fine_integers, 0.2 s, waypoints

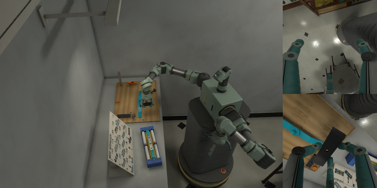R 509 -294 149, 1 0 -100, 17 98 0, 47, tips 0 -32 147, 27 16 146, -26 16 146. L 253 359 329, 0 0 -100, 0 -100 0, 142, tips 0 82 147, 71 -41 147, -71 -41 147. Base. Camera 869 995 1624, -17 -69 -71, -95 29 -6
50925,-29395,14859,2736,31232,-7,4677,0,-3197,14725,2719,1631,14636,-2585,1614,14630,25325,35931,32899,-31414,1,24,14210,0,8200,14657,7108,-4104,14653,-7107,-4104,14654,0,0,0

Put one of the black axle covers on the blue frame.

53233,-21903,14355,2389,31245,24,3117,0,-2501,14496,2691,1284,14567,-2554,1223,14556,25345,35964,32916,-31425,-1,39,14210,0,8202,14656,7110,-4105,14652,-7109,-4105,14653,-18,7,4
